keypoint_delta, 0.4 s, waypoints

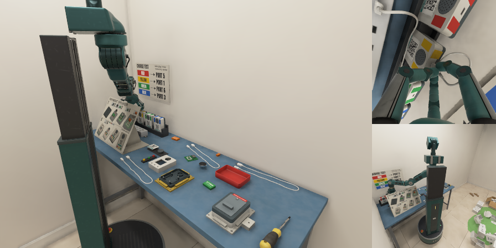R -357 429 1585, 39 78 49, 58 -62 53, 1, tips 0 2 142, 11 6 151, -11 6 151. Base. Camera 1404, 0 33 94, 100 0 0

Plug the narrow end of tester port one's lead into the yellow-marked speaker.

R499513499483519484515485513t500506496i462480464m538480464 B500500500
